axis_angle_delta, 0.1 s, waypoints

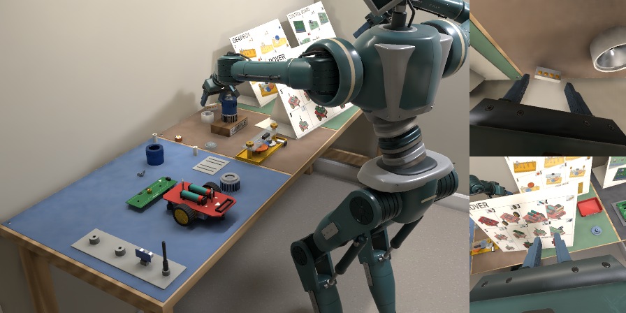R 392 -224 318, 62 29 -73, 42 -91 0, 26. L 705 219 44, 54 3 -84, -4 100 0, 70. Base. Camera -886 1075 745, 76 -46 -47, -52 -86 0

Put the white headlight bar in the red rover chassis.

right position: 0.0 -0.1 0.0; rotation: -0.55 -0.15 0.82 0.9
left position: 0.8 0.2 -1.5; rotation: 0.00 0.00 -1.00 0.5
base: 0.0 0.0 0.0
